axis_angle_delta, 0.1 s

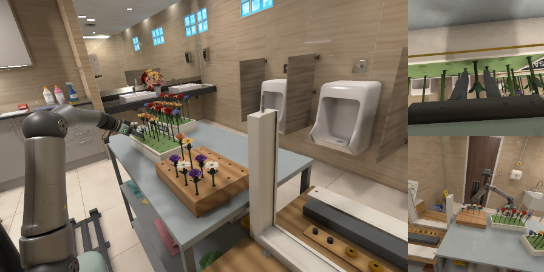R 464 500 232, 79 5 -62, -6 100 0, 28. Base. Camera 195 -524 566, 52 78 -35, 81 -58 -10

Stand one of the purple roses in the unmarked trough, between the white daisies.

position: -2.2 -1.6 1.2; rotation: -0.12 0.06 -0.99 0.3
